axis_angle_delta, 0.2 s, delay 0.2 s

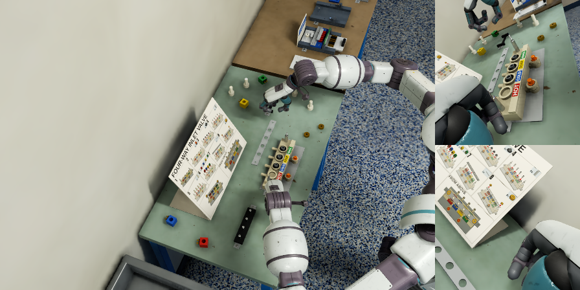R 739 -299 133, 1 -1 -100, 93 36 1, 13, tips 24 35 133, 26 81 136, 8 55 93. L 589 102 84, 0 -3 -100, -52 85 -2, 13, tips 25 -35 133, 26 -82 135, 9 -54 93. Base. Camera 334 975 1772, 28 -50 -82, -91 -40 -7

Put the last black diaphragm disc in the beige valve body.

right position: 0.0 0.0 0.0; rotation: -0.96 0.28 -0.08 0.1; gripper: 1.3; thumb: 0.0 0.0 0.0; index: -0.1 0.0 0.0; middle: 0.0 0.0 -0.1
left position: -0.7 2.2 -4.8; rotation: 0.34 -0.68 -0.65 1.5; gripper: 1.3; thumb: 0.0 0.0 0.0; index: 0.0 0.0 0.0; middle: 0.0 0.0 0.0
base: 0.0 0.0 0.0
